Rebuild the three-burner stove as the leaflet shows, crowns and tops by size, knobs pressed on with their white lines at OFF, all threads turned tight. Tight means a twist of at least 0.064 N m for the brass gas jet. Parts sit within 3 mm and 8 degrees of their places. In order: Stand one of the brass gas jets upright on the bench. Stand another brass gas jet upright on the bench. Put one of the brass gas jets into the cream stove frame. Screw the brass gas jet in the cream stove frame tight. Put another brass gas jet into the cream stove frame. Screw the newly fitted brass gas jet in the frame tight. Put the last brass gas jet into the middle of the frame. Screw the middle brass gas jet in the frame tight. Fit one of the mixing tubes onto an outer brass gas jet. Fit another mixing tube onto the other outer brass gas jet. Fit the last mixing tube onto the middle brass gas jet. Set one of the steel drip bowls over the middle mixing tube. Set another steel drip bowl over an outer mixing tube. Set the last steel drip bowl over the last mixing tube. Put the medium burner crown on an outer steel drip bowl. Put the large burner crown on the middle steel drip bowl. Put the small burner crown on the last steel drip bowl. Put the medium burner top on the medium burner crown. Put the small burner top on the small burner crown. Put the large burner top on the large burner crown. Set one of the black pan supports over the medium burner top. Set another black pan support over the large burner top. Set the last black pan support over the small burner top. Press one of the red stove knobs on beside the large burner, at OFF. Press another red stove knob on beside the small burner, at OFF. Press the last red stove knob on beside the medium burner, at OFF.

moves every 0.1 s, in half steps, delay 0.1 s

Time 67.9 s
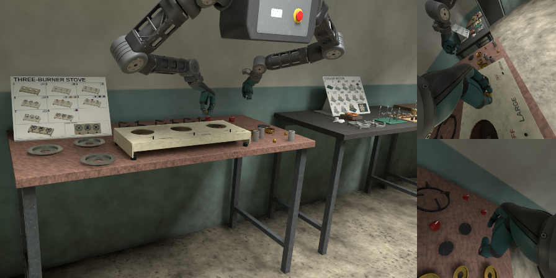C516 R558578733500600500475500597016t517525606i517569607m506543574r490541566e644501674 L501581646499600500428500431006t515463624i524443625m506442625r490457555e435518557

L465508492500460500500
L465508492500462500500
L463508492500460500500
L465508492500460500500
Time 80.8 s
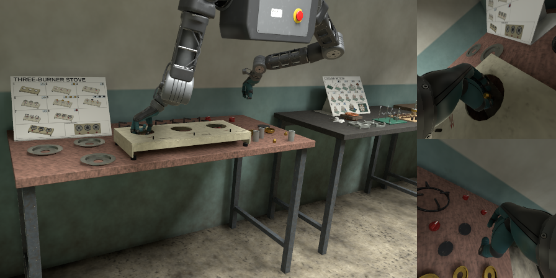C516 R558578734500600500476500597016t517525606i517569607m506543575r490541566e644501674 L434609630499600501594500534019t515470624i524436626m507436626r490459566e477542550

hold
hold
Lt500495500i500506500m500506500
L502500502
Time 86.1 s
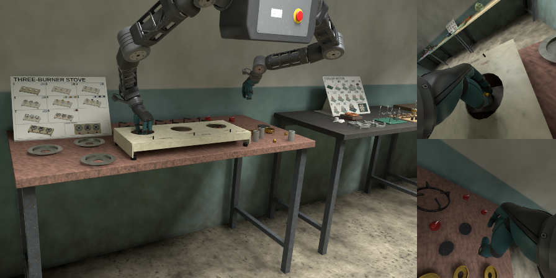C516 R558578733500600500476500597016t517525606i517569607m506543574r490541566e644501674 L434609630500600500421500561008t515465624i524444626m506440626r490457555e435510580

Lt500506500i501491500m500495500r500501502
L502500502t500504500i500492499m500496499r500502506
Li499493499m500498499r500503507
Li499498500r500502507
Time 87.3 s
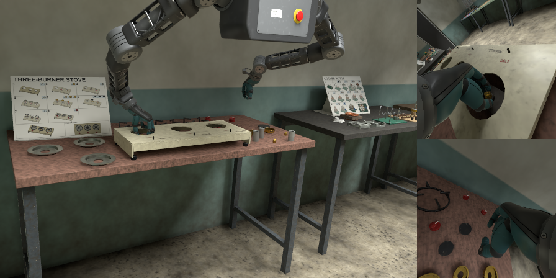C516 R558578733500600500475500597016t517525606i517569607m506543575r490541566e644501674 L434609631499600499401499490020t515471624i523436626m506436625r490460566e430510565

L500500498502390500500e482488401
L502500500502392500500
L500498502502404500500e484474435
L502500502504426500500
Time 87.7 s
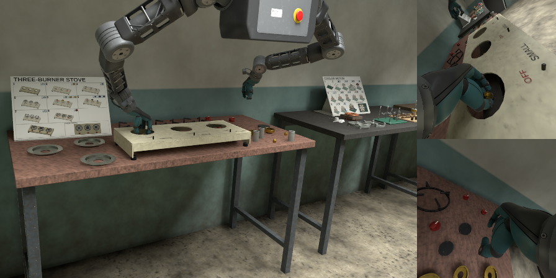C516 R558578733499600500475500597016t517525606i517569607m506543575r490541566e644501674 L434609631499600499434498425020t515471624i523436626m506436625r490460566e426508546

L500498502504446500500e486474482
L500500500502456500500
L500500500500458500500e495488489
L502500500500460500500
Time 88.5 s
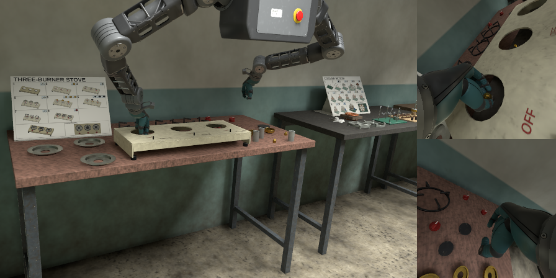C516 R558578734500600500476500597016t517525606i517569607m506543575r490541566e644501674 L434608631500600500494500400020t515471624i523436626m506436625r490460566e426506535

L498500502500434500500
L498500502500422502500
L498500500500406502500
L498502500500394502500
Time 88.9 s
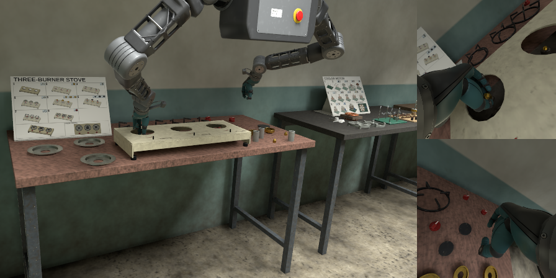C516 R558578733499600500476500597016t517525606i517569607m506543574r490541566e644501674 L434609631500600500541500409020t515471624i523436626m506436625r490460566e439519527

L498500500500390502500
L498498502500390502500
L500500502500390502500e599558571
L502500502500390500500
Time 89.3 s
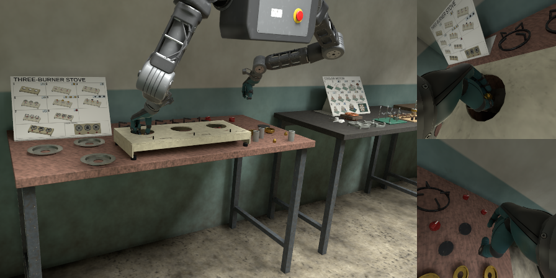C516 R558578733500600500476500597016t517525606i517569607m506543575r490541566e644501674 L433608630500600501592500461020t515471624i523436626m506436625r490460566e461535530

L502500504500390500500
L504500504498408500500t501499500e549520591
L504500504498436500500e512504565
L502498500498466500500
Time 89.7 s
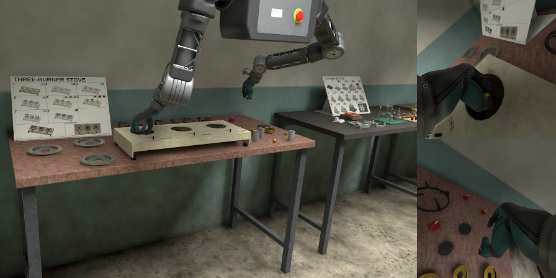C516 R558578734500600500476500597016t517525606i517569607m506543575r490541566e644501674 L434609630499600501596500528020t515471624i523436626m506436625r490460566e476542547

L502500500498486500500
hold
Lt500498500i500503500m500502500
Lt500495500i500506500m500505500
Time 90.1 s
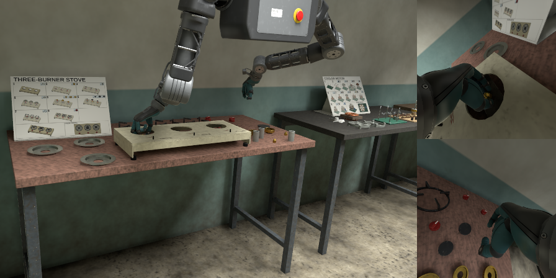C516 R558578733500600500476500597016t517525606i517569607m506543575r490541566e644501674 L434609630499600500592501538019t515470624i523437626m506437625r490460566e476542552

L502500500i500506500
Lt500495500i500507499m500505500
Lt500501500i500507500m500502500
L500500500i500505500m500500499
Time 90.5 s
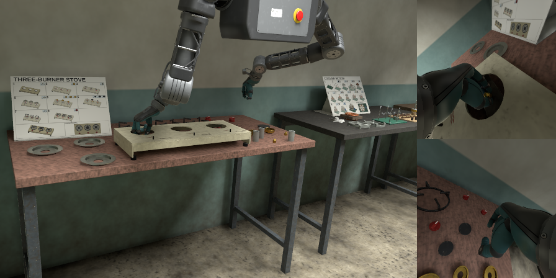C516 R558578733500600500476500597016t517525606i517569607m506543574r490541566e644501674 L434609630499600500593501538010t515467625i524443626m506441626r490460566e476542552

Lt500494498i500502499m500503499
Lt501487496i499504497m500505497r500500497
Lt501488497m500505498
L500500500500510500500t501490498r500500497
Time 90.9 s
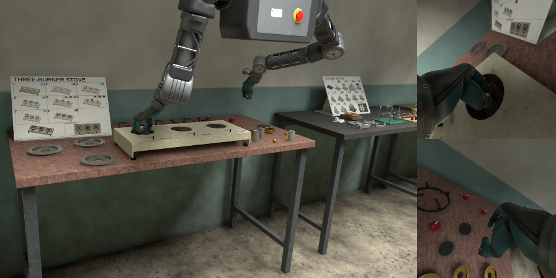C516 R558578733500600500476500597016t517525606i517569607m506543575r490541566e644501674 L434609630499600500593501538008t515466624i524445625m506441625r490460565e476542552

L498500500500526500500t500490497i498505498m499506498r500500497
L498500500500556500500r500500497e461490446
L498500500500584500500
L498500498500604500500t500489496r500500497
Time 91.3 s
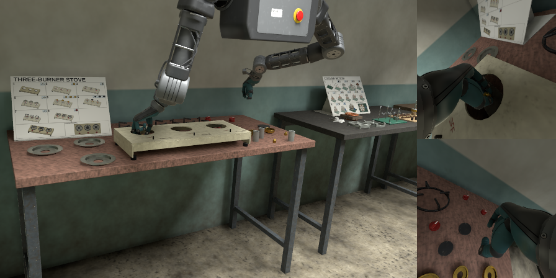C516 R558578734500600500476500597016t517525606i517569607m506543574r490541566e644501674 L434609631499600500600501504007t516466624i523445625m506442625r490460560e470540543

L500500498500610500500t500487496i499505498m500506497e415454413
L500500498500610500500t500485495i499506498r500499497
L498500498500610500500
L498500498500610500500m500506497e397424466
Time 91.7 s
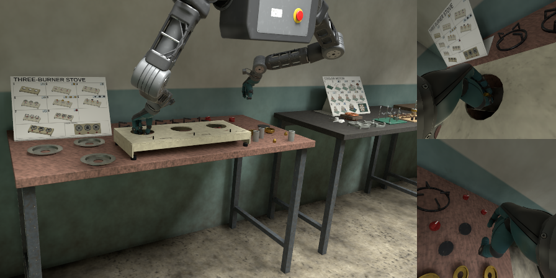C516 R558578733500600500475500597016t517525606i517569607m506543575r490541566e644501674 L434609631499600500582501442007t516465624i523445625m506442625r490459558e457533531

L500500500500610498500t499486495r500499499
L498500500500598498500m500507497
L498500500502582498500
L500500500502570498500r499499499
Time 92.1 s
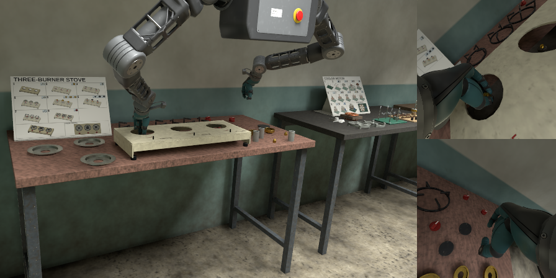C516 R558578733500600500476500597016t517525606i517569607m506543575r490541566e644501674 L434609630499600499524500403006t516465624i523445625m506442625r490458556e438518528

L498500500500562498500
L498500502500552498500
L496500502500542500500
L496500502500536500500
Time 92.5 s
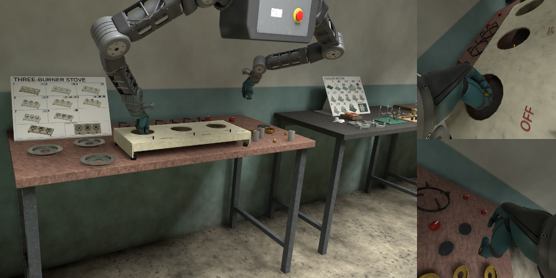C516 R558578733500600500476500597016t517525606i517569607m506543575r490541566e644501674 L434609630499600500481500402006t516465624i523446625m506442625r489457556e423503539

L496500502500536500500e487484530
L496500502500536500500
L496500504500536500500t498486495e514526498
L496498504500534500500
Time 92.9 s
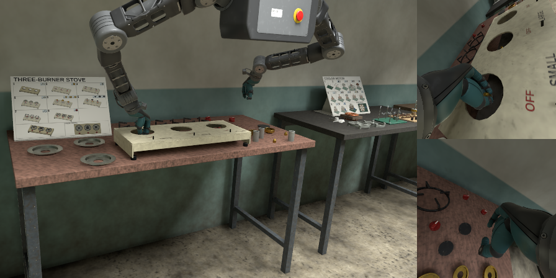C516 R558578733500600500476500597016t517525606i517569607m506543575r490541566e644501674 L434609630499600500461500408006t516465624i523445625m506442625r489457556e422501542

L496500504500540500500e519530504
L496500504500564500500
L496500504500588500500
L496498504500604500500t497486495i499505498
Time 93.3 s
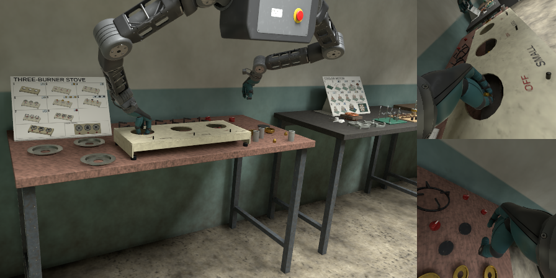C516 R558578733500600500476500597016t517525606i517569607m506543575r490541566e644501674 L434609630499600500431499428006t516465624i523445625m506442625r489457556e425506543

L497498506500608500500
L497498506500610500500e519508609
L499498506498610500500
L499498506498612502500
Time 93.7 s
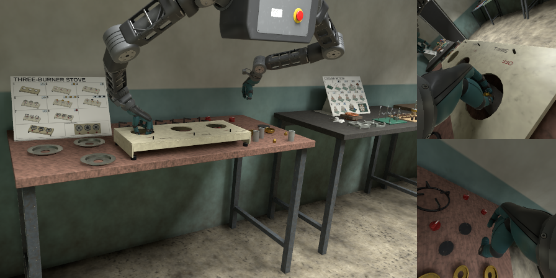C516 R558578733500600500476500597016t517525606i517569607m506543575r490541566e644501674 L434609630500600501400500493007t516465624i523445625m506442625r489457556e428510560

L501498506498606502500
L501498506498584500500
L503498506498558500500
L503498506498530500500
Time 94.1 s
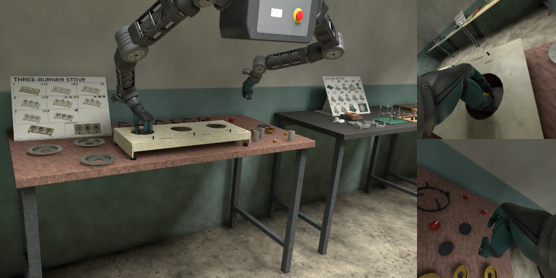C516 R558578733500600500476500597016t517525606i517569607m506543575r490541566e644501674 L434609630500600500416500554007t516465624i523445625m506442625r489457556e433510577

hold
L503498506500502500500
Lt496486495m500508496
hold
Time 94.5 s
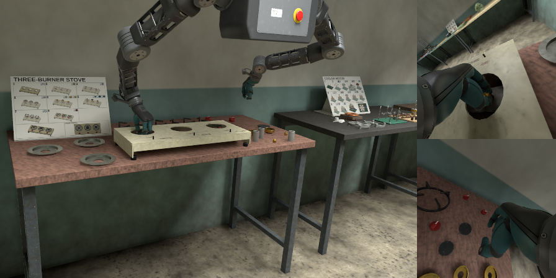C516 R558578733500600500476500597016t517525606i517569607m506543575r490541566e644501674 L434609630499600500421500561007t516465624i523445625m506442625r489457556e435510580

Lt498493498i500503499m500504498
Lt501500500i500499500m500501500
Lt501502500i500498500m500498500
Lt500504500i500496500m500496500
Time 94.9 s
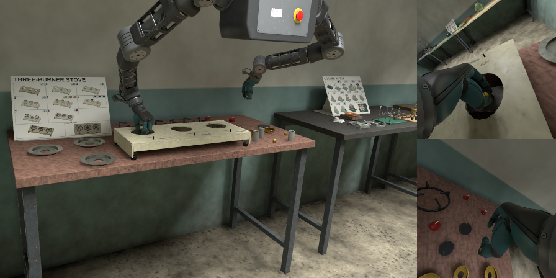C516 R558578733500600500476500597016t517525606i517569607m506543574r490541566e644501674 L434609630499600500421500561009t516466624i524444625m506441625r489457556e435510580

Li500496500
hold
Li499499500
hold
L500500500500492500500e494494497
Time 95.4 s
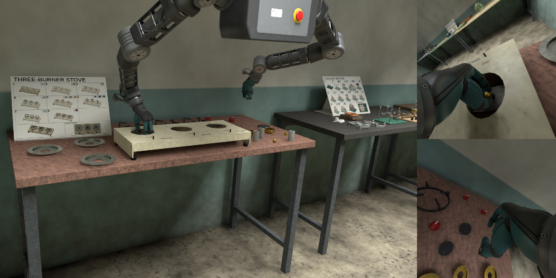C516 R558578733500600500476500597016t517525606i517569607m506543575r490541566e644501674 L434609631499600500421499561016t515469624i523439625m506437625r489457556e435510580

L500500500500476500500
L498500498500450500500
L500502498500420500500
L500502498502400500500i500501499
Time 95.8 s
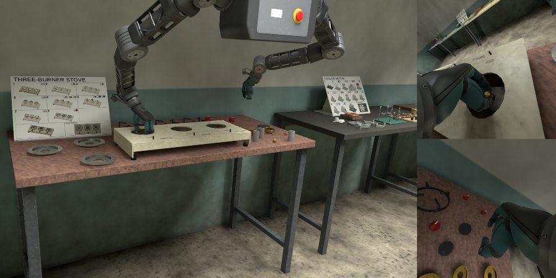C516 R558578734500600500476500597016t517525606i517569607m506543574r490541566e644501674 L434609631499600500409499541016t515469624i523439625m506437625r489457556e433509577

L500500500502392500500e468498403
L500498500502390500500i501498500r500501504
L500500500502390500500i501497500r501501505
L502500498502392498500t500501500m500499500r501501505
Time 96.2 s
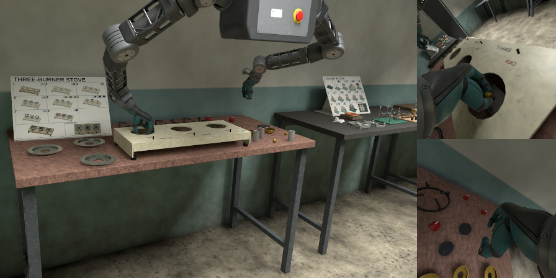C516 R558578734499600500475500597016t517525606i517569607m506543575r490541566e644501674 L434609631498600500405498469017t515469624i524439625m506437625r489458557e428509560

L502500498502394498500i500498500r500501506e486480415
L500500500502406500500r500501505
L500500500502428500500r500501504e484470468
L502500500502450500500
